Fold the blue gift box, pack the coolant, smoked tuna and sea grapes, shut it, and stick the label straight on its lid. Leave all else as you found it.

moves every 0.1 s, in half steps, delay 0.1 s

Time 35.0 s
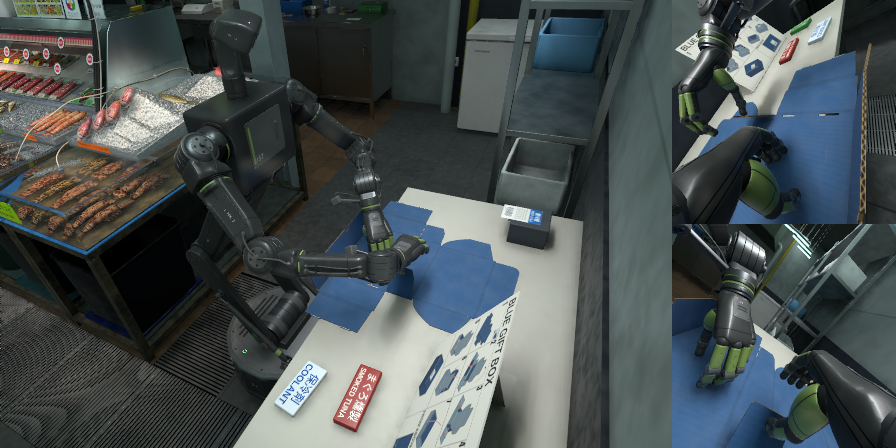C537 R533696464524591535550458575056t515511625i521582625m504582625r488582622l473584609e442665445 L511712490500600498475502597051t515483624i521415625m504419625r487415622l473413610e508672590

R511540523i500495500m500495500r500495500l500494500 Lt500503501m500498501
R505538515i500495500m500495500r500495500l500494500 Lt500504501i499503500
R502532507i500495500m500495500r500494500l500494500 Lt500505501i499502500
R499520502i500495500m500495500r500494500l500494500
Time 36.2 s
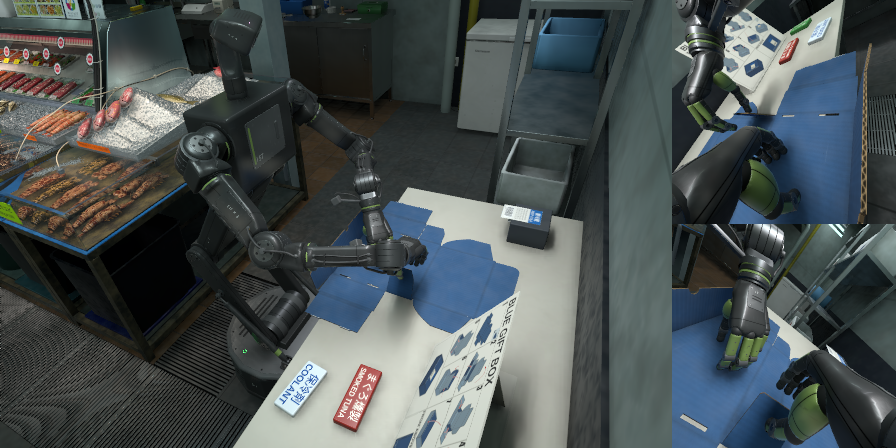C537 R530698460511598519547479586037t515510625i521563625m504563625r488561622l472562609e445660443 L511712490500600499475501597052t515483624i521415625m504417625r487415622l473413610e508672590

R492506468481498510500i500495500m500495500r500494499l500496500
R502516475487500508500i500495500m500495500r500494500l500496500
R506518477487500506500i500495500m500494500l500495500
R507512481490500505500i500494500m500494500l500496500
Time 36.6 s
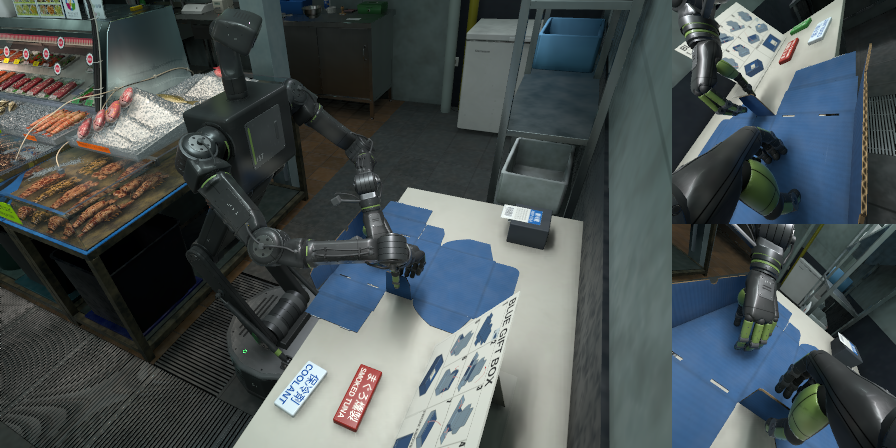C537 R527699451502600505547495588031t515510625i521557626m504557626r488553621l472557609e446655440 L511712490500600499475501597053t515484623i521416625m504417625r487415622l473413610e508672590

R503506492t500509500i500498500m500499500
Rt501517498i500496498m500498498
Rt500512500i500498500m500498500
Rt500511500
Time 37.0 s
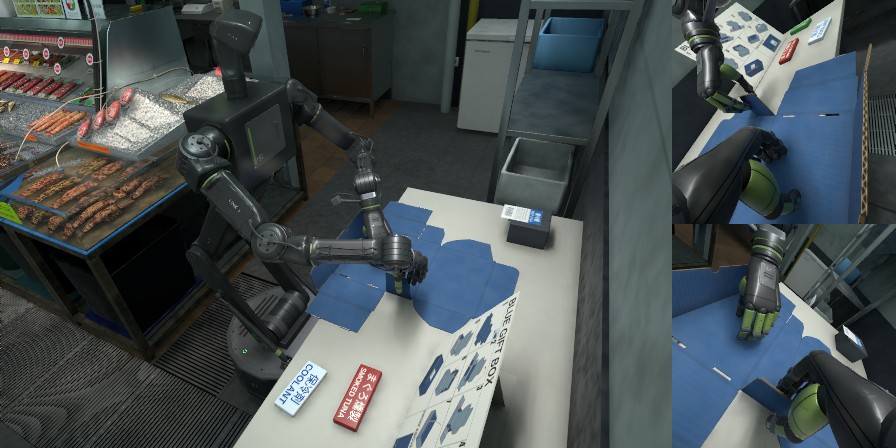C537 R528701448500600500547500588020t515518624i521552625m504553625r488551622l472553609e448654441 L511712490500600499475501597053t515484623i521416625m504417625r487415622l473413610e508672590

Rt500507501
R499498502t500508500
Rt500504500i500507500m500512500r500513500l500508500
Ri500509499l501511500
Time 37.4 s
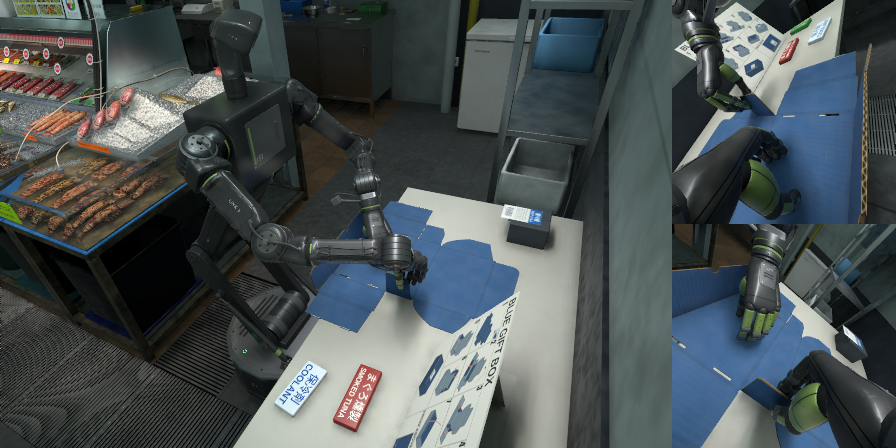C537 R528701448500600500547500588006t515529625i521551626m504550626r488551622l472553609e448654441 L511712490500600499475501597053t515484623i521416625m504417625r487415622l473413610e508672590

Ri500511500r500510500l501508500
Rl500506500
hold
Rl500502500
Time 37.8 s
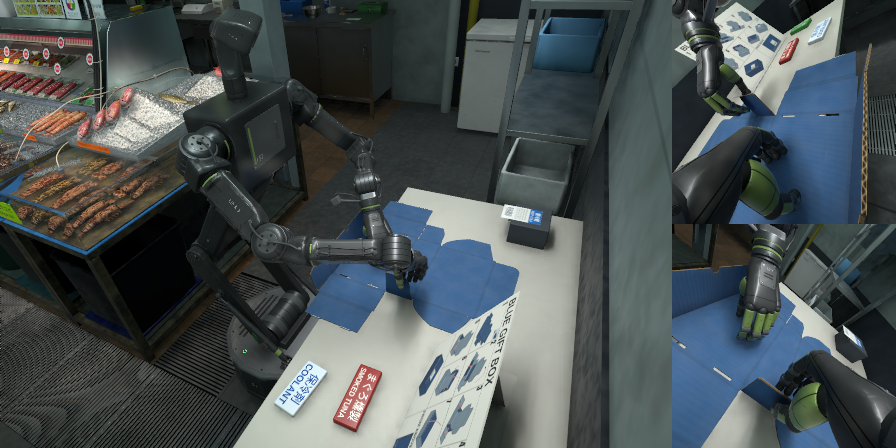C537 R528701448500600500547500588016t515531625i521561626m504562626r488563622l473563609e448654441 L511712490500600499475501597053t515484623i521416625m504417625r487415622l473413610e508672590

Rt500507500i500494500m500494500r500494500l500495500
Rt500506500l500495500
Rt500506500i500493500m500494500r500494500l500495500
Rt500506499i500493499m500494499r500494499l500495500
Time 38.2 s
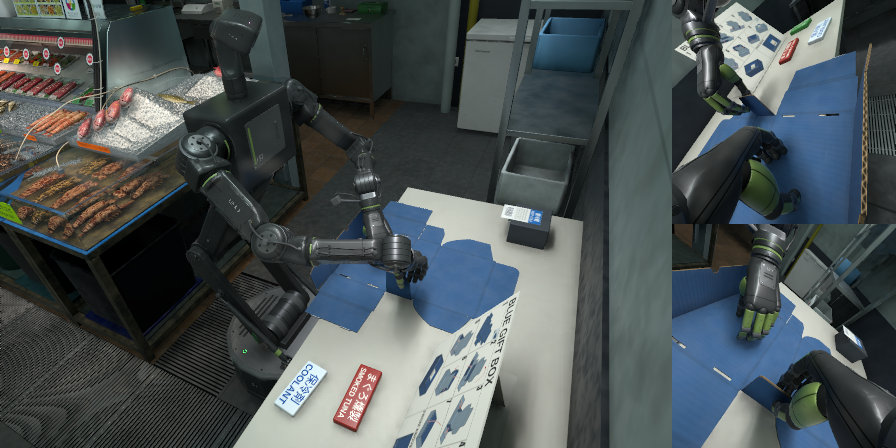C537 R528701448500600500547500588008t515535625i521558626m504558626r488559622l472561609e448654441 L511712490500600499475501597053t515484623i521416625m504417625r487415622l473413610e508672590

Rt500505500m500494500r500494500l500495500
Rt500505500l500495500
Rt501508497i499495498m500499499r500494500l501493500
Rt502518492i499490496m500497497
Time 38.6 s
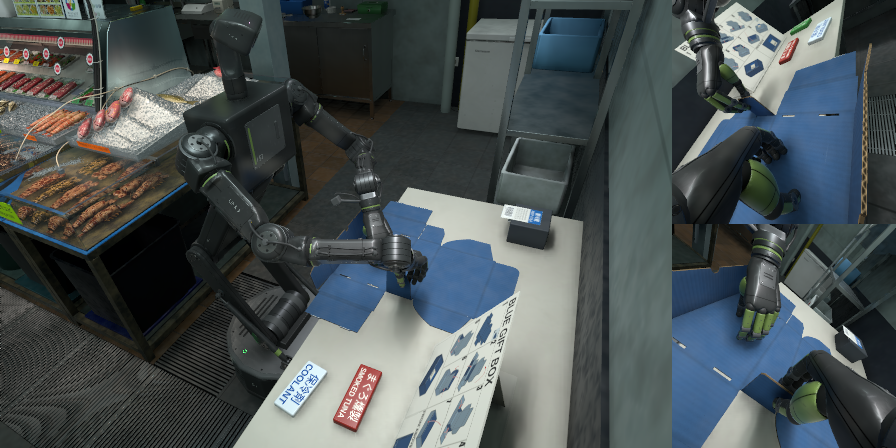C537 R528701448500600500547500588000t515538625i521553626m504553626r487552622l472556609e448654441 L511712490500600499475501597053t515484623i521416625m504417625r487415622l473413610e508672590

Rt503525488i499486494m501495496
Ri499486494m501494496
Ri498485494m501493497r500499500l500499500
hold
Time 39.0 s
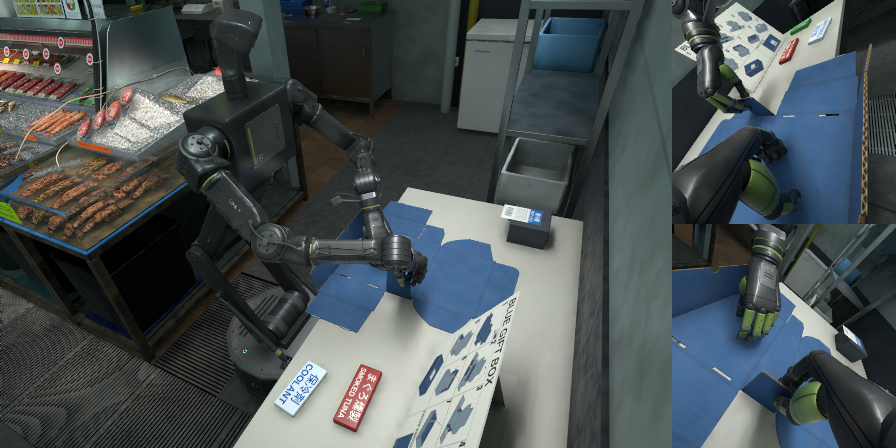C537 R528701448500600500547500588000t516541624i522553626m504553625r487548622l473550609e448654441 L511712490500600499475501597053t515484623i521416625m504417625r487415622l473413610e508672590

Ri498484493
hold
hold
R490494505492500487500t502520491i497487494
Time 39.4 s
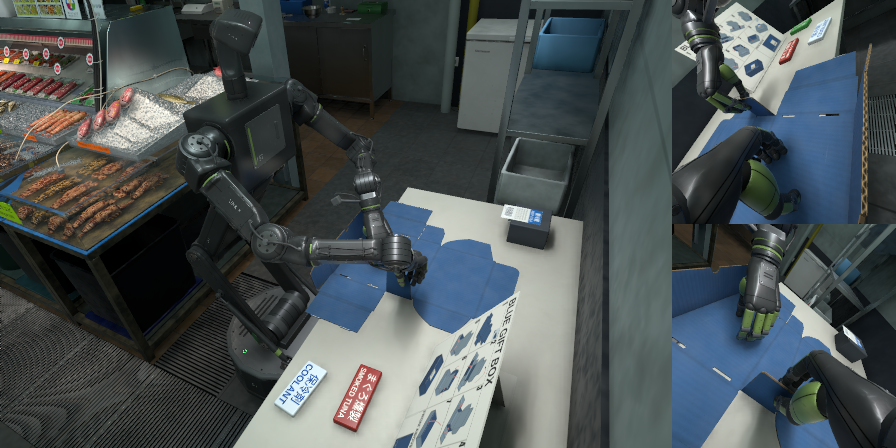C537 R528701448500600500547500588000t516540624i523553626m505553625r487547622l473549609e448654441 L511712490500600499475501597053t515484623i521416625m504417625r487415622l473413610e508672590

R478488509484500473500t501518492i497488495m500494497e428538464
R471486511482500466500t501517493m500495497e418538461
R472486513482500466500t502516493i499488495
R473490516482500468500t502516494i499489495
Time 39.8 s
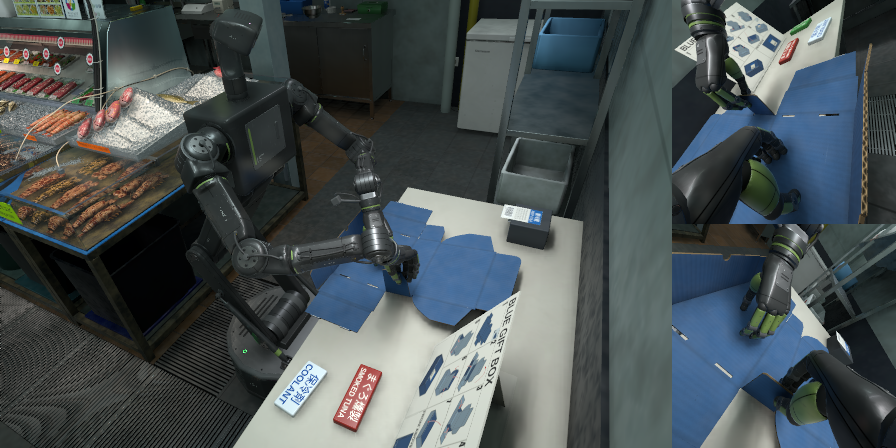C537 R525699449520597489547501588000t515540624i521553626m505553625r487547622l473549609e436660435 L511712490500600499475501597053t515484623i521416625m504417625r487415622l473413610e508673590

R473492518482500468500t502515495i499489496
R473492518482500466500i500490496m500496498
R471496517482500466500
R470498519482500468500
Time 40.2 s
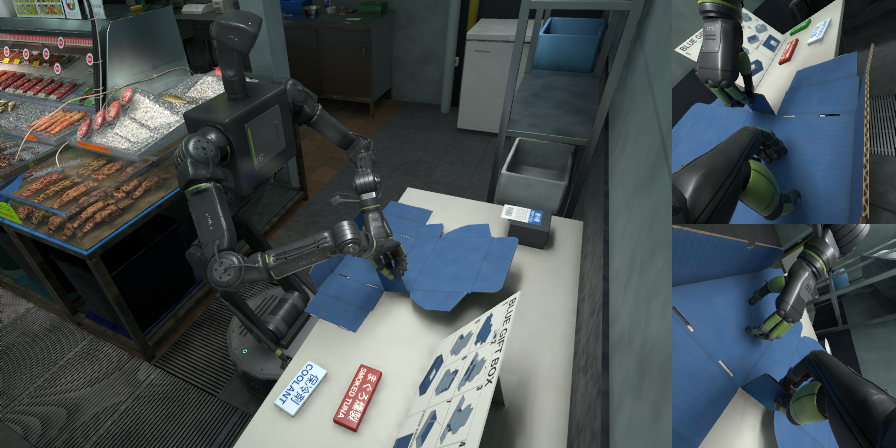C537 R520697452543587475548502588000t514539624i521552626m504553625r487547622l473549609e421666432 L511712490500600498475501597053t515484623i521416625m504417625r487415622l473413610e508673590

R469502521482500468500
R465508522483500469500
R458512523484500473500t503515494
R455518526493500491500
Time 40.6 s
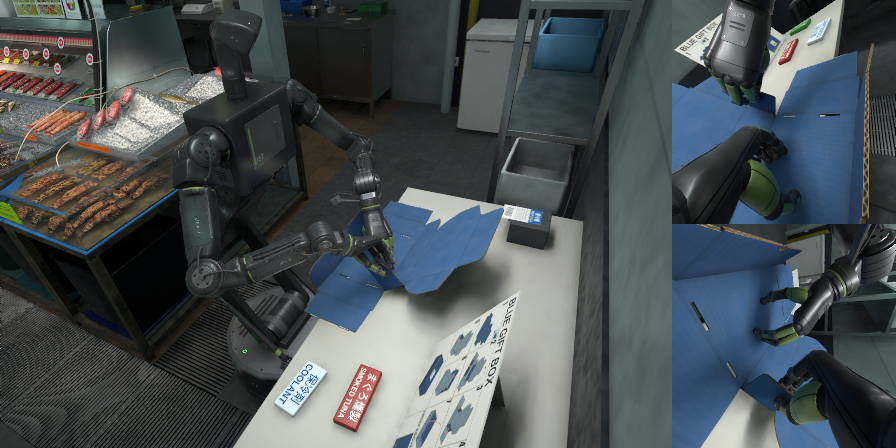C537 R515696455562570465548502588000t514539624i522552626m504553625r487547622l473549609e406671432 L511712490500600498475501597053t515484623i521416625m504417625r487415622l473413610e508673590

R457524527504500508500
R465528522511500523500
R473534516516500533500t505516494m500497499r501498499
R483540511520506533500
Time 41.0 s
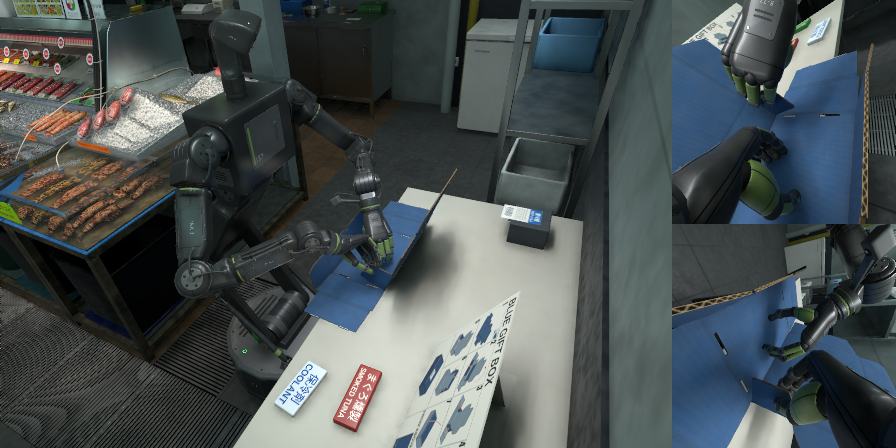C537 R506699461558574467548502588000t514538624i522552625m504552624r487550623l473549609e399672433 L511712490500600498475501597053t514484623i521416625m504416625r487415622l473413610e508673590

R495540509522512527500i499492497m500499500r502493497
R502544507522516522500
R508544503519518517500
R506548500514514514500
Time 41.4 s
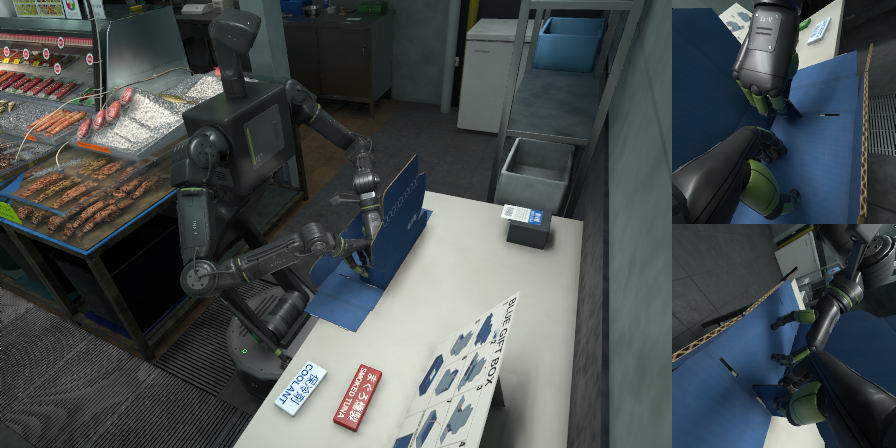C537 R505705463544587475555496584000t515538624i522551625m504552625r488550623l472550609e402673434 L511712490500600499475502597053t514484623i521415625m504416625r487415622l473413610e508673590

R504548499509508510500
R504546501506506506500i499494497r501494497l502498499
R502546501504504506500
R502536501504504506500
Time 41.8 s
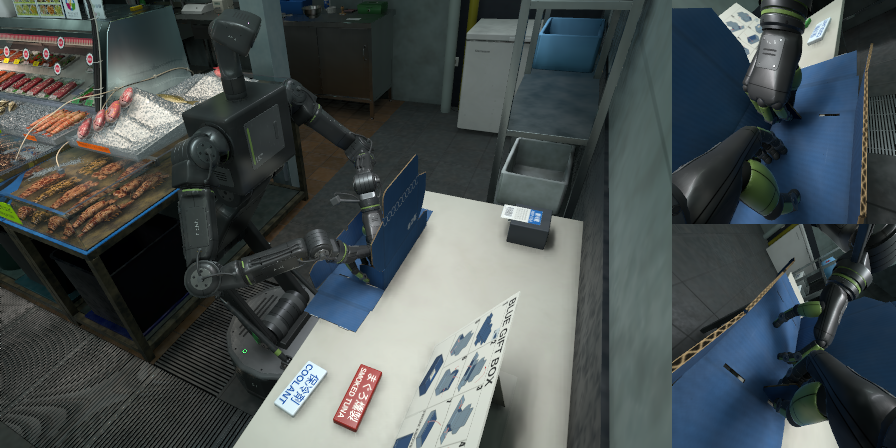C537 R505711464539589478559494580000t514538624i521550625m504552625r488550623l472551609e403675436 L511712490500600499475501597053t514484623i521416625m504416625r487415622l473413610e508673590

R500526500t503517494i499493498m500498499r500497498l500499500
hold
hold
Rt503516495i500495498l501498499 L501516504t501500501i500503501m500505501r500504500l500505500
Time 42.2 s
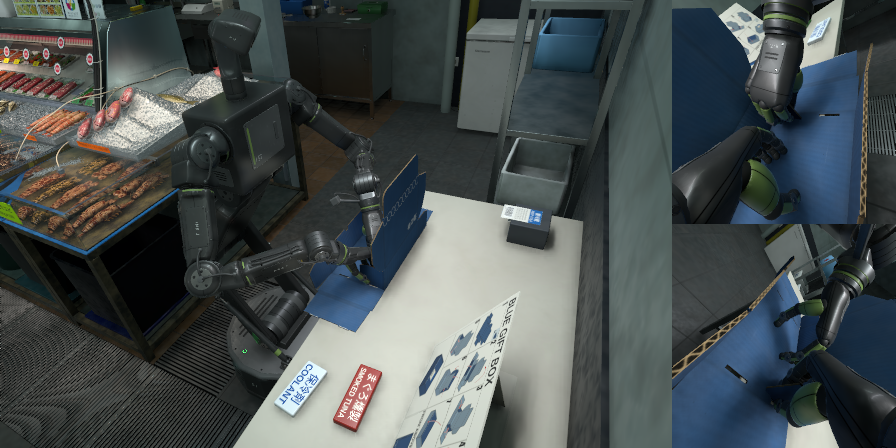C537 R505712464539590479560493580000t513537624i521549625m504551624r487550622l472551610e403676437 L511712490500600499475502597053t514484623i521416625m504416625r487415622l473413610e508673590

Rt503514496i500496498r501497499 L502504501502500501500t501497500i500504500m500506500
Rt503512497i500497499m500499500 L503480499500500500500
Rt503511497i500498499r501498499 L504452501500498500500e518480498
Rm500501500l501499500 L512430515497490501500t500504500i500502500m500499500
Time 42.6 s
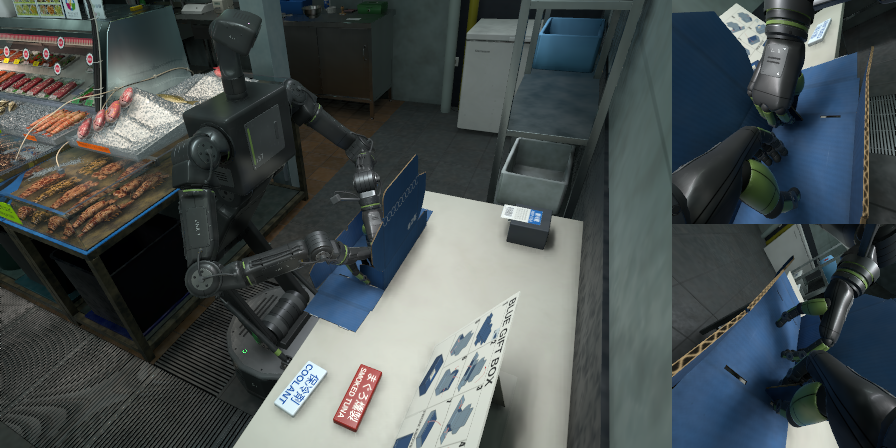C537 R505712464539590479560493579000t513536625i521549624m504551624r487550622l472550609e403676437 L511709490500600499475501597046t515481624i521419625m504421625r487419622l473418610e508672590

Rt502511497 L522428533496482505500t500505501
Rt502510497i500499500 L535444552497474508500
L543464564497468509500
Rr500499500 L546474569497466509500
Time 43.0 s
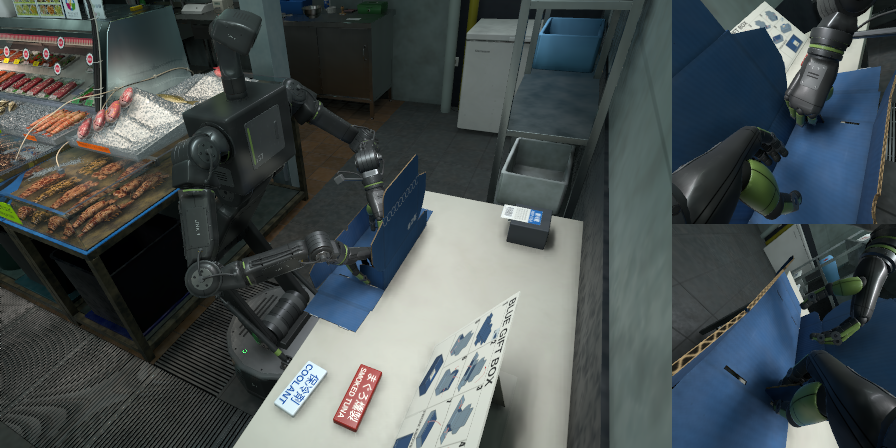C537 R505712464539590479560493579000t513535625i521549624m504552624r487550622l472550610e403676437 L517695498497600496460502592051t515486624i521421625m504420625r487419622l473418610e512667595

R499526497t502510497 L546476569497466509500
L546474569495464509500
L548476568495464509500
Rt502510498r500498499 L555476566494468511500
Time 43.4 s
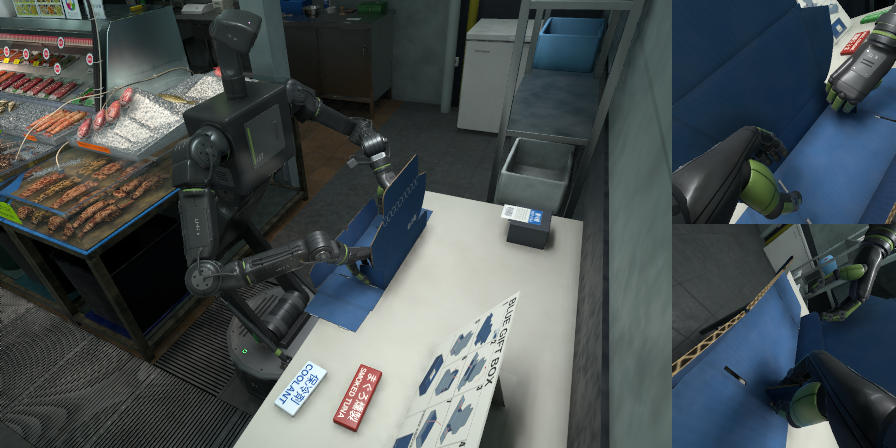C537 R505712464538590479560493579000t513535625i521548624m504552624r487550622l472550610e403676437 L527690514492599490437502578051t515486624i521421625m504420625r487419622l473418610e511664609

L567478564493472513500
L583486554488482515500
L593496543484492516500
L593512548485496514500
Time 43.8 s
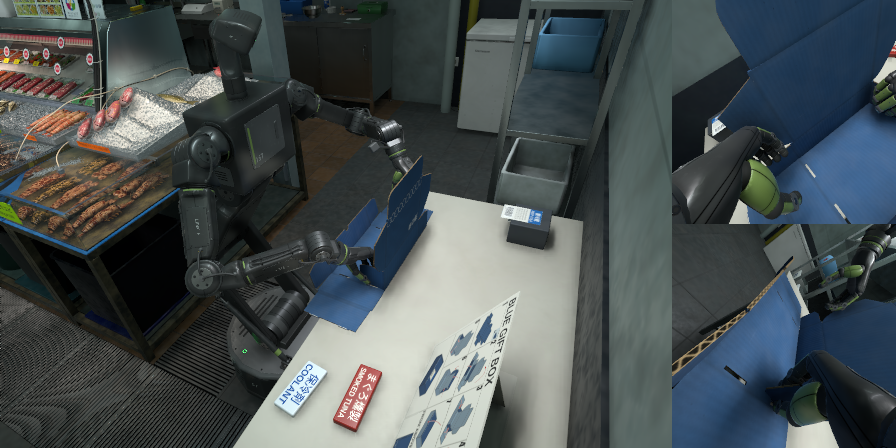C537 R506712464539590479560493579000t513535625i521548624m504552624r487549622l472550609e403676437 L542686526484597481424500566050t515486624i521421625m504421625r487419622l473418610e509659621

L582530550485498512500m500499501
L565554531488500509500
L544570503494500504500
L509578475497500501500
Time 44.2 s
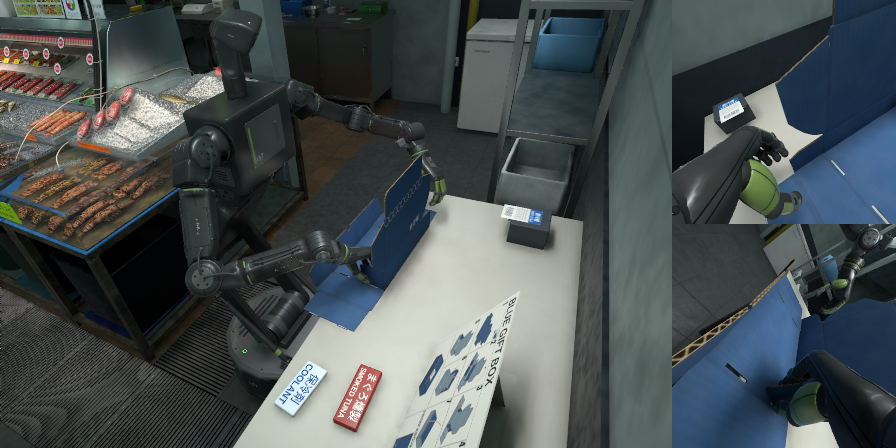C537 R506712464539590479561493579000t513535625i521549624m504552624r487549622l472550609e403676437 L558695534476593472424500565051t515486624i521421625m504420626r487419622l473418610e507657625

L474574465
L446546485506500496500
L427516508512498491500
L418502509512498489500
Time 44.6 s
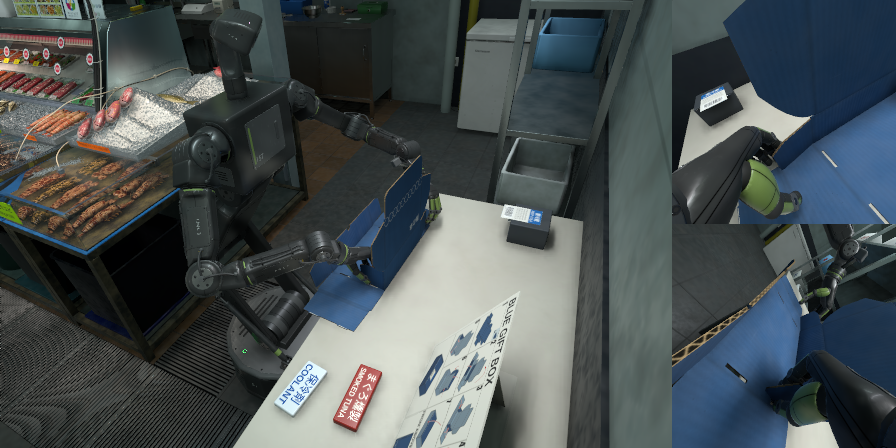C537 R506712464538590479561492579000t513535625i521549624m504552624r487549622l473550609e403676437 L552707531478594474424500565051t515486624i521420625m504420626r487419622l473418610e504664622

L413500493514496490500
L421500470514486490500
L433500449512478489500
L449502433510472484500
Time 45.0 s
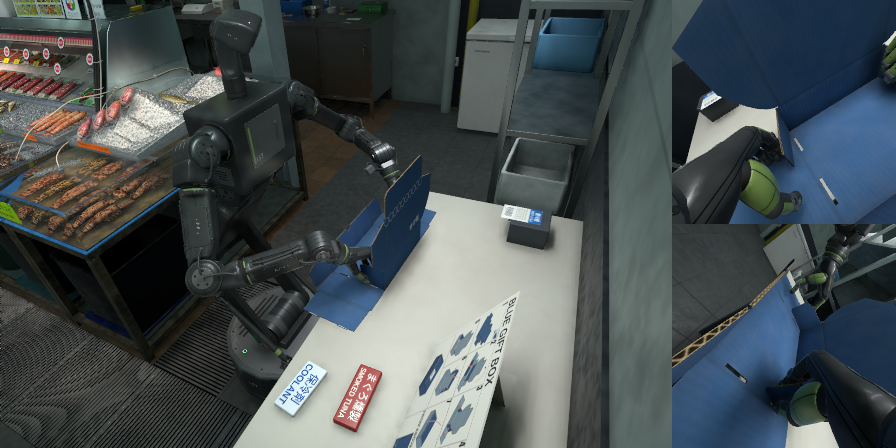C537 R506712464539590479561493579000t513535625i521549624m504552624r487549622l473550609e403676437 L535707528487597481419501559052t515486624i521419625m504420626r487419622l473418610e499666626

L463502425505470480500i501502500
L481504421503472480500
L497504423505476480500e492540402
L508502441503486484500
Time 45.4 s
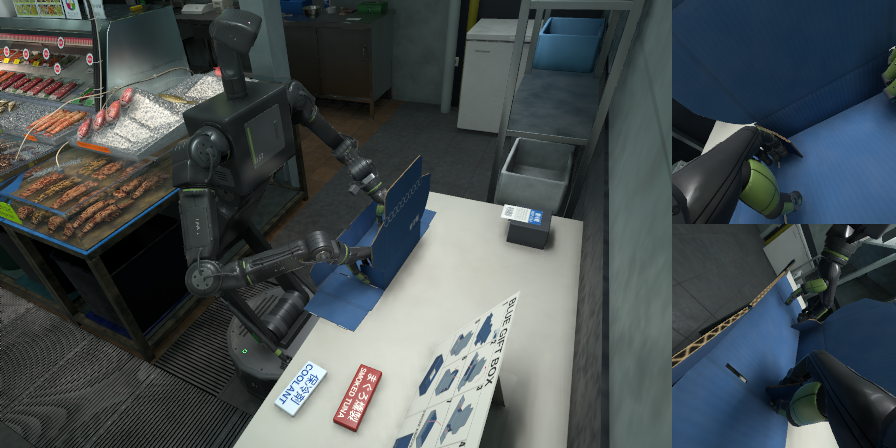C537 R506712464539590479561492579000t513535625i521549624m504552624r487549622l473550609e403676437 L528708513504598483409511540051t515486624i521421625m504420626r487419622l473418610e494680608

L513500462503494491500
L510500482502500494500
Lm500500499
L502500501500500500500i500499500
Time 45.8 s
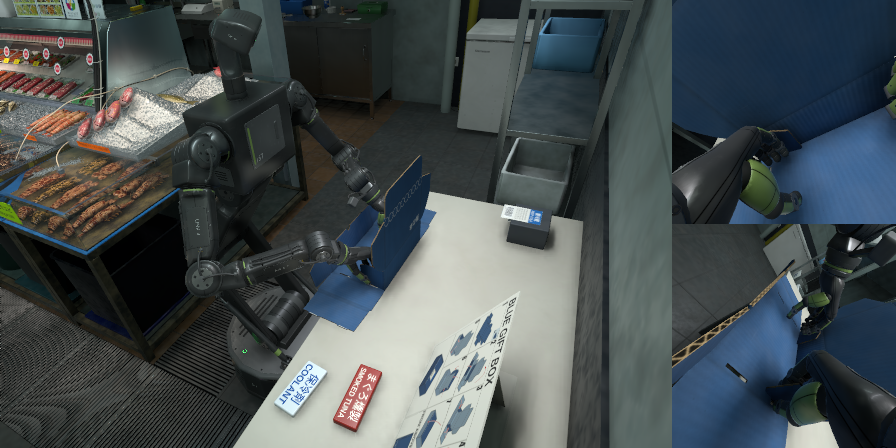C537 R506712464539590479560492579000t514535625i521549624m504552624r487549622l472550609e403676437 L530708506512598485408517536051t515486624i521421625m504420626r487419622l473418610e494683597

hold
L501500498
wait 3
L503500499m501499501
hold
hold
Lm500499500
hold
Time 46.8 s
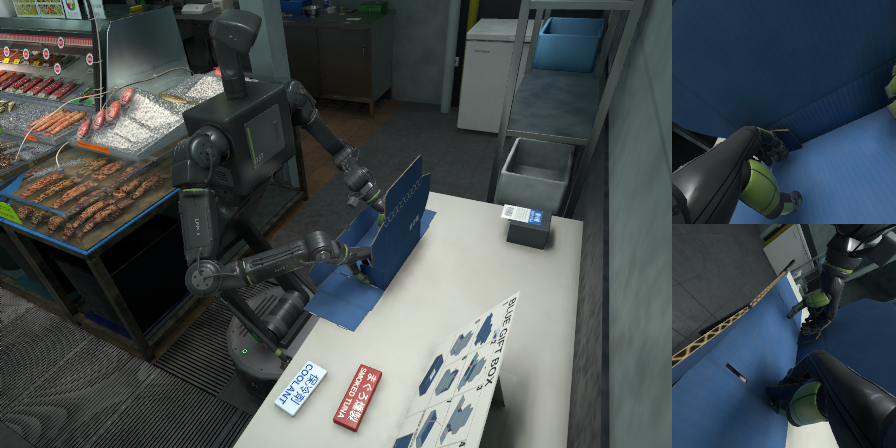C537 R506712464539590479560492579000t514535625i521549624m504552624r487549622l472550609e403676437 L530708506512598485408517536051t515486624i521420625m504420626r487419622l473418610e494683597

hold
Rt503514496i500497499m500499500 L497466520504514508500
Rt503521492i499494497m500497499r501497499 L491432543507528515500
Rt504523491i499492497l500499499 L492416554505530521500
L492422559502528524500
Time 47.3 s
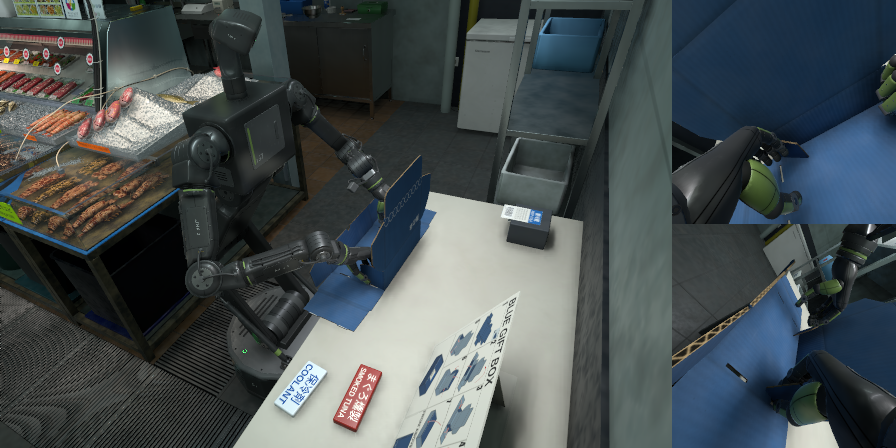C537 R506712464539590479560492579000t513536625i520549624m504550624r487549622l472550609e403676437 L529699512503599487412509547051t515486624i521420625m504419626r487419622l473418610e498679602

Rm500498499 L495442575498526525500m500501500
L497466594494522523500e497440616
L497482605489518524500
L494492606490516522500t500501500l500499500
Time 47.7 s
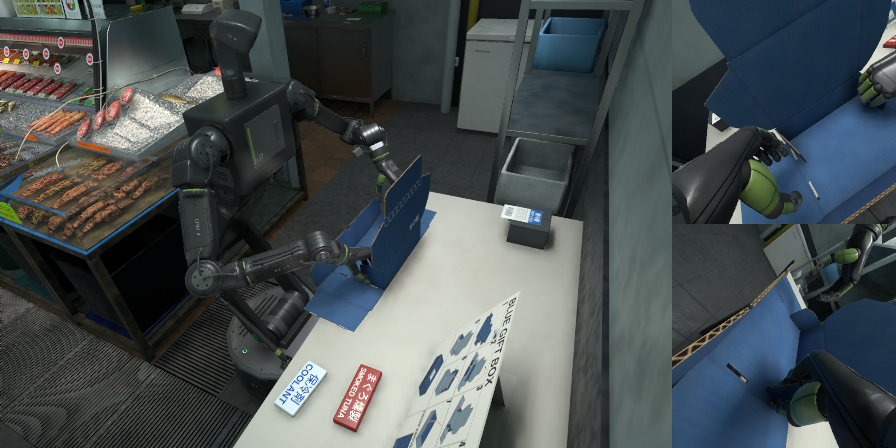C537 R506712464538590479560492579000t513536625i520549625m504550624r487549622l472550609e403676437 L527688530484598485422497562051t515486624i521420625m504420626r487419622l473418610e502668619

L479498601490514522500
L466500592491510520500
L463502563495506515500e466396579
L467504539496502511500e485400548
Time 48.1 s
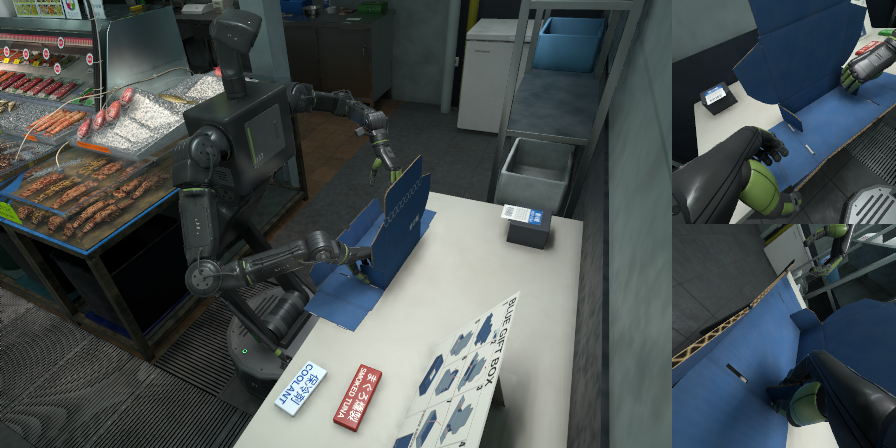C537 R506712464538590479560493579000t513536625i520548625m504550624r487549622l472550609e403676437 L522688551469593481429490569052t515487624i521420625m504420626r487419622l473417610e493648646

L471506528499502510500m500499500e503380533
L470506525499502508500
L470508525497500508500
L461526527499496510500
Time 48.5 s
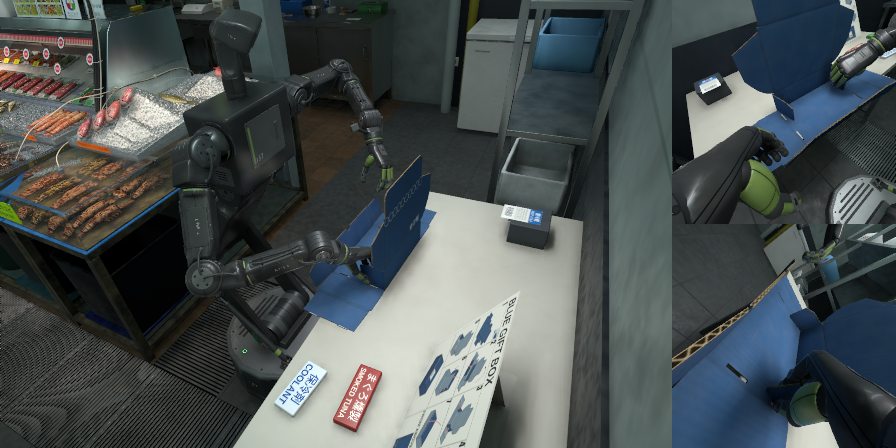C537 R506712464538590479560493579000t513536625i520548625m504550624r487549622l472550609e403676437 L514689558462590480431487571052t515487624i521420625m504419626r487419622l473417610e493621653

L460546522501492509500
L470564500502488505500
L492568476504484499500
L523550457508482496500e461680501
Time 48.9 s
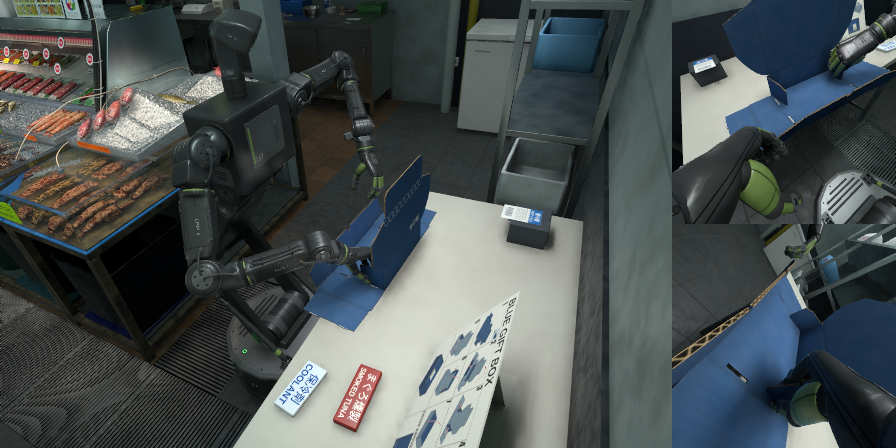C537 R506712464538590479560493579000t513536625i520548625m504550624r487549622l472550609e403676437 L507700560459588477427483566052t515487624i521420625m504419626r487419622l473417610e494614653

L545526444509486493500
L543512432512492485500
L532506428515494476500
L511500432518496468500
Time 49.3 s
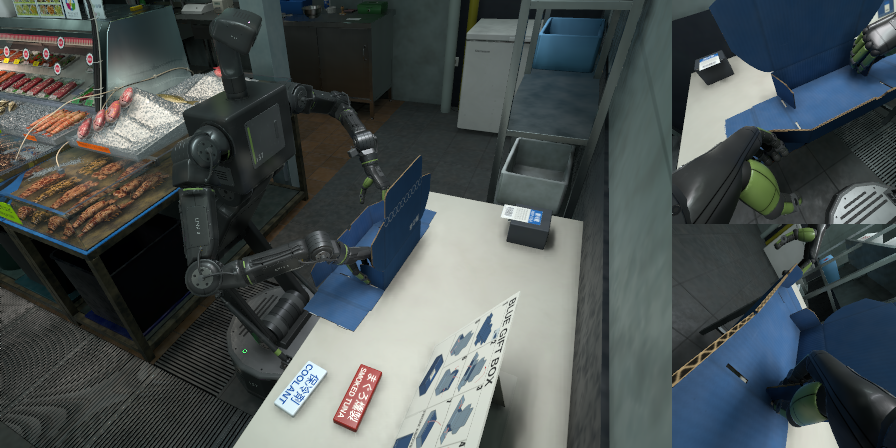C537 R506712464538590479560493579000t513536625i520548625m504550624r487549622l472550609e403676437 L515706549469593480419485557052t515487624i521420625m504419626r487419622l473417610e489650648

L493500440518496466500i500499500
L480500448520498467500
L474500453521500471500t500493500i500507500m500508500r500507500l500506500
L472500452517500481500t500488500i500512500m500513500r500512500l500510500
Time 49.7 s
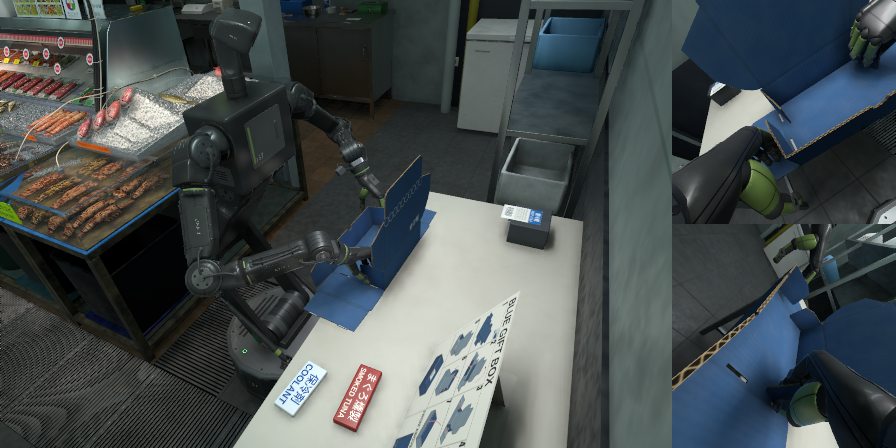C537 R506712464538590479560493579000t513536625i520548625m504550624r487549622l472550609e403676437 L514707537492599492415498553052t515487624i521420625m504419626r487419622l473417610e489670631

L474500453515502488500t500488500i500512500m500513500r500512500l500510500
L482500460508506494500t500489500i500509500m500511500r500511500l500510500
L489500471503506499500t500497500i500496500r500505500l500505500
L496502482502506501500t500496500r500504500l500505500
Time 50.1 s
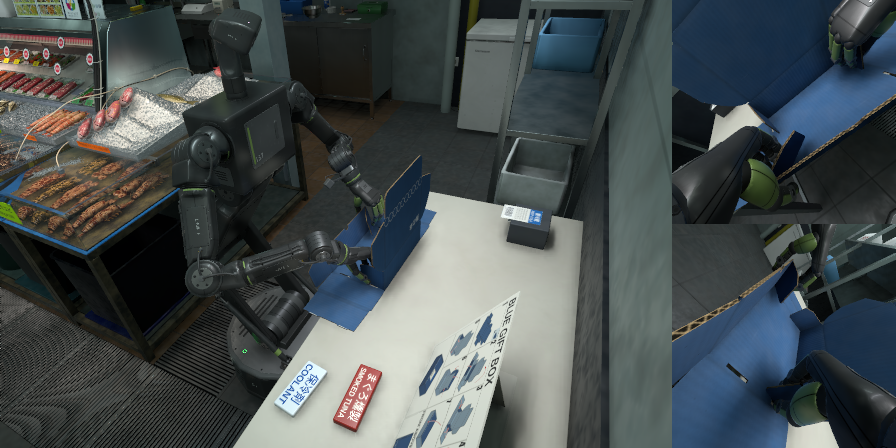C537 R506712464538590479560492579000t513536625i520549625m504550624r487549622l472550609e403676437 L509706529500600500416500554026t515474625i521432625m504434626r487433622l472430610e489680616

L498500487500506500500t500499499i500503499m500501499r500505500l500507500
L498500489500506500500t501492498i500510499m500502499
L498500489t501486496i500514498m500503498
L499500491499504502500t501492498i500508499m500502499
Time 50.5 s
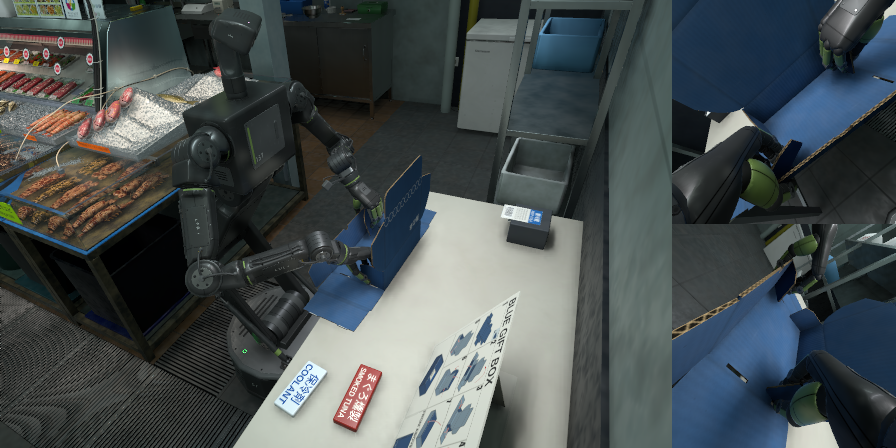C537 R506712464538590479560493579000t513536625i520548625m504550624r487549622l472550609e403676437 L509707526500600500418500557019t515469624i520433625m504437625r487439622l472437610e490681614

L500500494499504502500r500502500l500501500
L500500494500504500500m500501501l500502500
L498500493500504500500r500502500
Lm500502500
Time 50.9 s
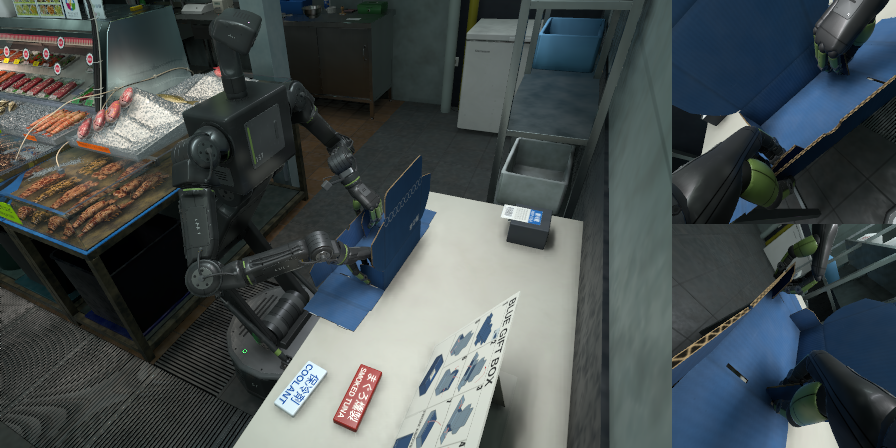C537 R506712464538590479560493579000t513536625i520548625m504550624r487549622l472550609e403676437 L508707525500600500420500560012t515465623i520438624m504439625r487441622l472439610e490681613

Lr500502500l500501500
L501498498t501499500
Lt501500500
Lt500501501i500500501m500499501
Ll500501500
Lt500498500i500501500
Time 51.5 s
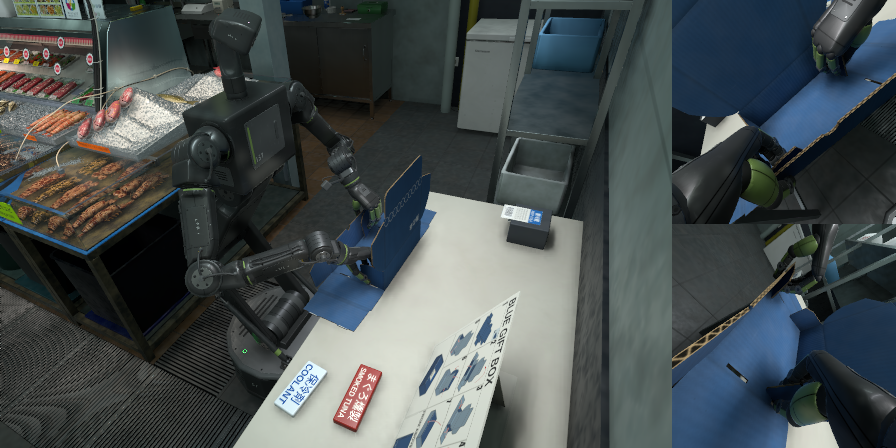C537 R506712464538590479560493579000t513536625i520549625m504550624r487549622l472550609e403676437 L508707524500600500420500560012t515466623i520437625m504441624r487443622l472440610e490681613

R498520495 Lt500495499i500503499m500501499
R499514496 Lt501494498i500504499m500502499
R499510496499500504500 Lt501493498i500505499m500503499r500501500l500501500
R499506496 L500500500t501495499i500504499
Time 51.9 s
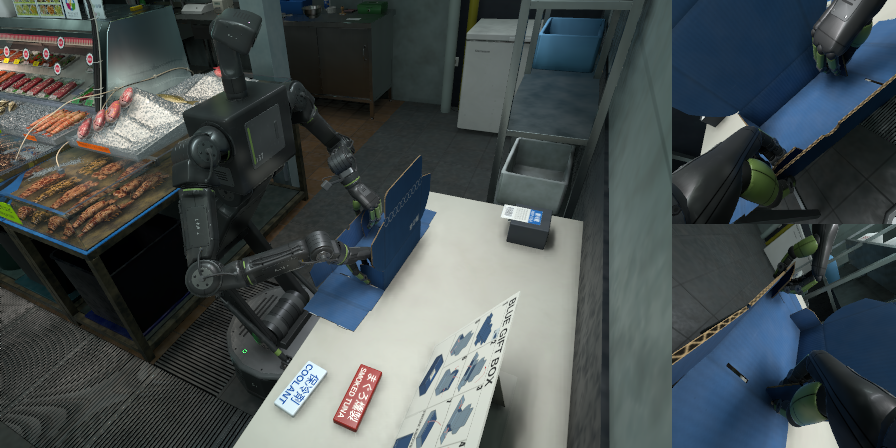C537 R505712464538590479560493579000t513536625i520549625m504550624r487549622l472550609e403676437 L508707524500600500420500560011t515465623i520438625m504441624r487443622l472441610e490681613

R504506495499496502500 L496500499500496500500l500501500
R510506495499492502500 L492498497500492500500m500501500r500501500l500501500
R513506492500490500500 L489498494500490500500t501496499r500502500l500501500
R513508494500492500500t503522492i500490496 L491498495501492498500t501494498i500504499m500502500
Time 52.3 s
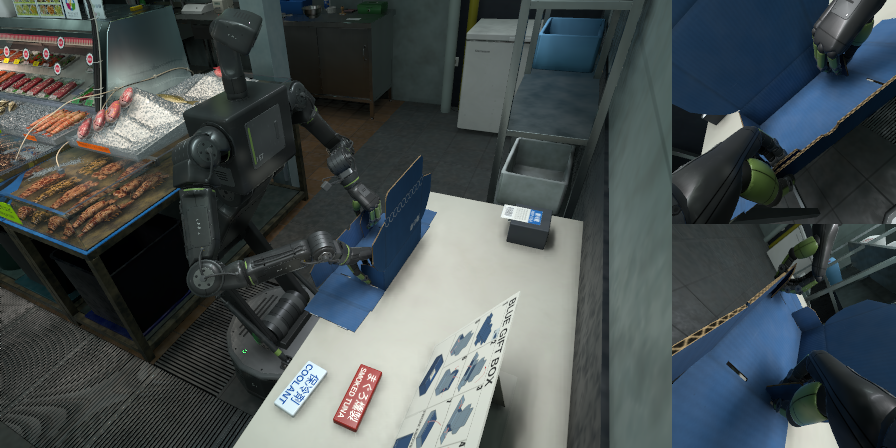C537 R506712464538590480558494581000t514537625i520550625m504550624r487549622l472549609e404675436 L507707524500600500418500558007t515463623i520440625m504442624r487444622l472442610e489682612

R508516494 Lt501492497i500505498m500503499
R503524497499498502500 L498500499500498500500t501491497i500506498
R499526497 Ll500501500
R499526497 Lm500503499
